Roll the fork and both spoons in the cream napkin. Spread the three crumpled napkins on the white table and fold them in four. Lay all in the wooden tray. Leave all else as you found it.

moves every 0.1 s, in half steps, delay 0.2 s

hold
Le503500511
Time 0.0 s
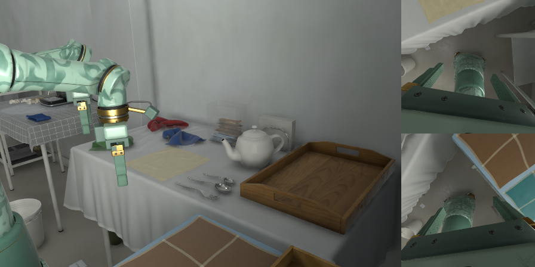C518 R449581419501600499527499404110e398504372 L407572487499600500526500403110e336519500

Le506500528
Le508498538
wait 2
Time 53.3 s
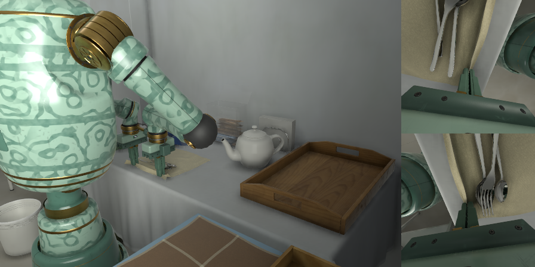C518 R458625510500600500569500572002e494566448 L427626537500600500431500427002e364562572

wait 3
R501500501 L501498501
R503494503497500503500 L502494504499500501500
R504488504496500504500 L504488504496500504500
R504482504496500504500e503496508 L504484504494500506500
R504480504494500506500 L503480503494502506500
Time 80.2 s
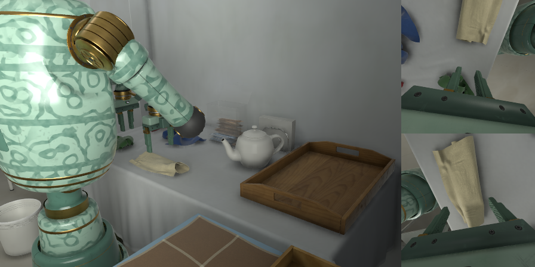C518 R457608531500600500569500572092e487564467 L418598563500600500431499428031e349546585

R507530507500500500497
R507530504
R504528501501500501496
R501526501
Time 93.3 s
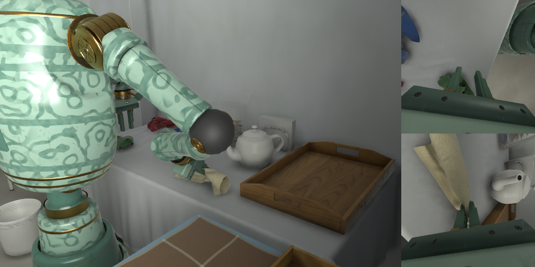C518 R499616493552566554546425548006e501552404 L418598563500600500431499428031e349546585

R491510483501500499500
R491508486501500499500
R494506489
R496504493
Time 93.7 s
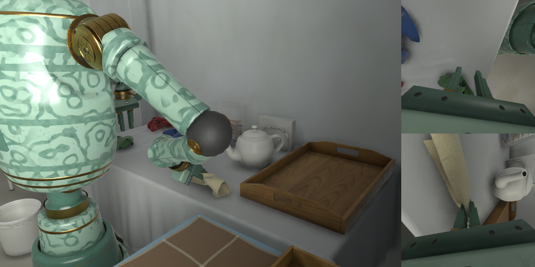C518 R497618489552565555545424547006e500552402 L418598563500600500431499428031e349546585

hold
hold
R499498499
hold
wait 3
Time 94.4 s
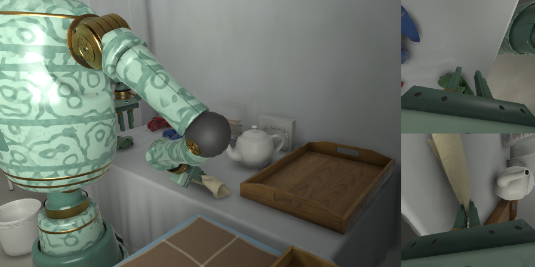C518 R496619488552565555545424547006e499552401 L418598563500600500431499428031e349546585

hold
R500500497
R500500494
R501500490
R500502486e503492497
R500504483e504492496
R501504482e501492493
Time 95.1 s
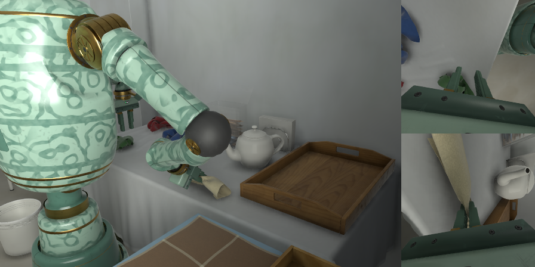C518 R497620487552565555545424547006e499552400 L418598563500600500431499428031e349546585

R500504480
R501502479
R500504477
R500504480
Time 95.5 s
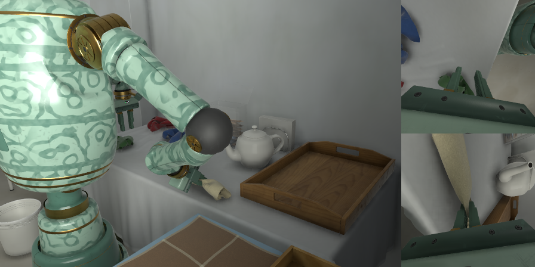C518 R497621483553565555545424547006e499550399 L418598563500600500431499428031e349546585

R500504483
R501502484
R498502487
R500502492
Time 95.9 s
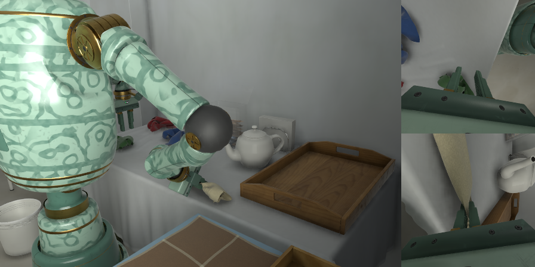C518 R497621479553564556545424547006e499548396 L418598563500600500431499428031e349546585

R498502496
hold
hold
hold
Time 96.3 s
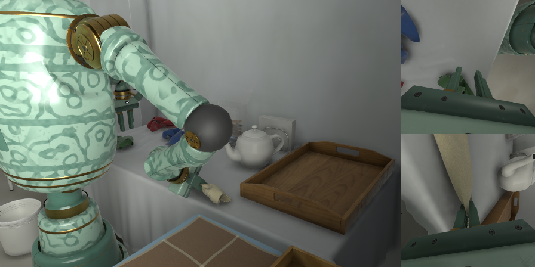C518 R497622477553564555544424547006e499547395 L418598563500600500431499428031e349546585

R500500500500500500510
R501498501500500500514
R503496503
R504498504501500501508
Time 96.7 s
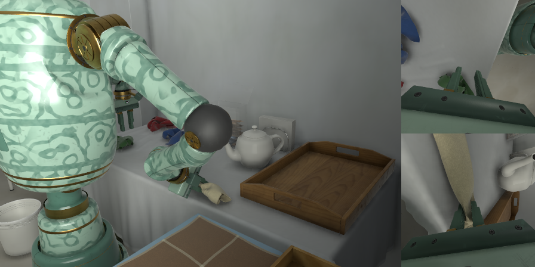C518 R497621478553564556544423547019e499547395 L418598563500600500431500428031e349546585

R506496506
R504498504500502500508
R507494507
R506496506499500501508
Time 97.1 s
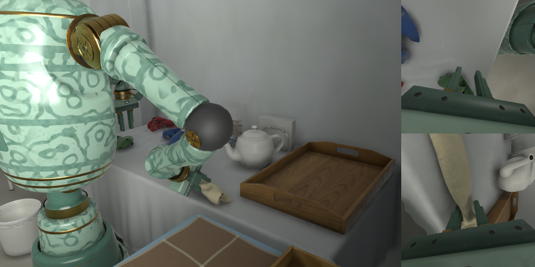C518 R498620478553564556544423546034e500547395 L417598563500600500431500428031e349546585

R506492506
R503494503
R501490501
R497486497500500500500
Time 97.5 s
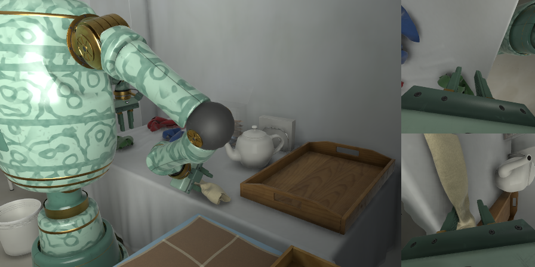C518 R498619479553565555545424547042e500546396 L418598563500600500431499428031e349546585

R493482493497500503500
R488482489496500504500
R487482488494500506500
R487480485494500506503
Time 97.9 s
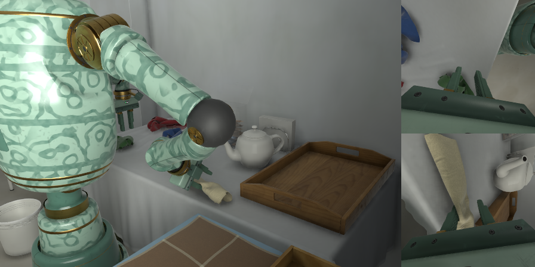C518 R497616478552566554546425548042e501545395 L418598563500600500431500428031e349546585

R485480483494500506500
R484482485494500506500
R486484486494500506500
R490486487494500506500
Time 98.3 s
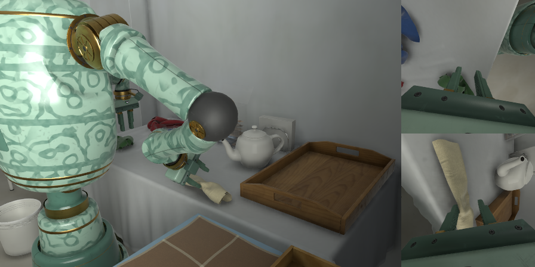C518 R494612475549571551549429551045e501541393 L418598563500600500431499428031e349546585

R493490490496500504500
R494492494
hold
hold
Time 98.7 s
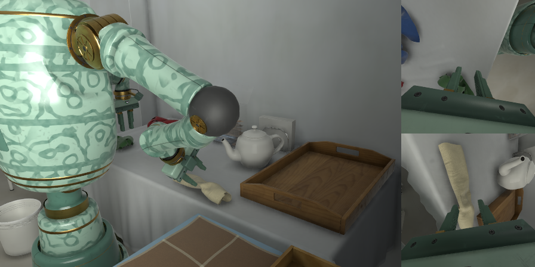C518 R492610473546574549551433553045e502538391 L418598563500600500431499428031e349546585

hold
hold
hold
hold
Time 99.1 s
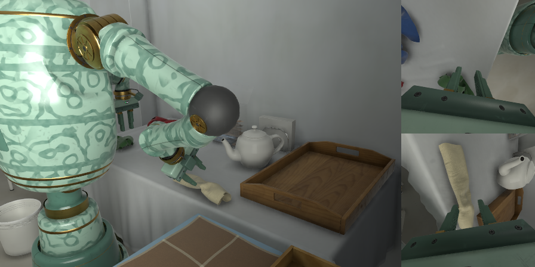C518 R492609473546574549551433553045e502538391 L418598563500600500431499428031e349546585

hold
hold
hold
hold
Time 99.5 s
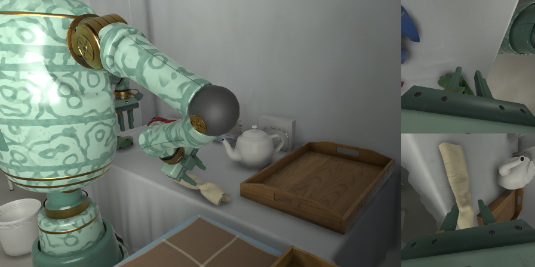C518 R492609473546574549551433553045e502538391 L418598563500600500431499428031e349546585

hold
hold
B500505500
B500516500
L497500503 B501529500
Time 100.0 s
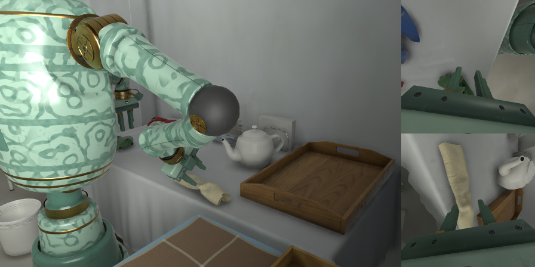C518 R492609473546574549551433553045e502538391 L418598563500600500431499428031e349546585

B501540500
B501546501
B501549501
B500547500
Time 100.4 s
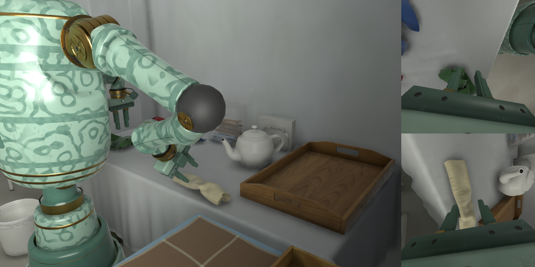C518 R484609480546574549551433553045e494538399 L410598571499600500431499428031e341546593

R500500500 B500543500
B501534500
B501522500
hold
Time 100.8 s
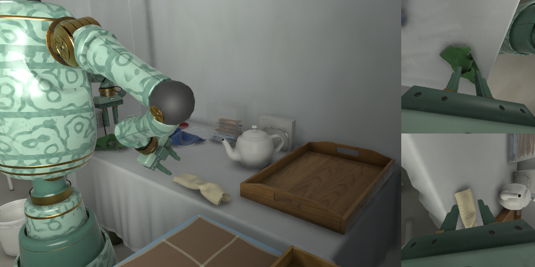C518 R470609494546574549551433554045e480538413 L395598584500600500431500428031e327546606

hold
hold
hold
hold
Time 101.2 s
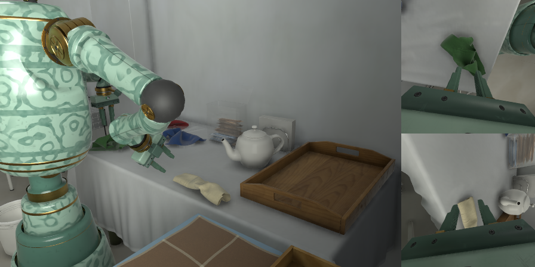C518 R466609498546574549551433553045e476538417 L392598588500600500431499428031e323546610

hold
hold
R500498506499500501500
R499496513497498503500
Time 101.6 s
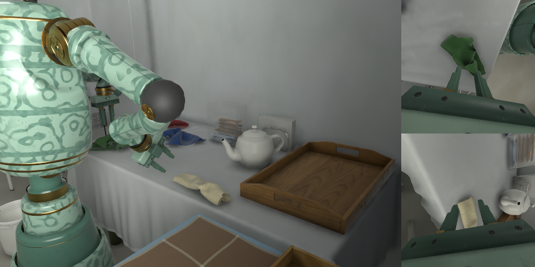C518 R466609498546574549551433553045e476538417 L391598588500600500431499428031e323546610

R499492524494498506500
R499488533493498507497
R498488540490496510500
R497486547489496512500
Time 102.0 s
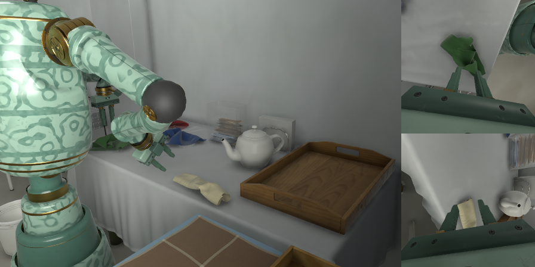C518 R466609501544576547552435555045e477539418 L391598588500600500431500428031e323546610

R496486554490494513500
R496486557489494514500
R493486557489494514500 L499500501
R489486558490494513497 L497500503
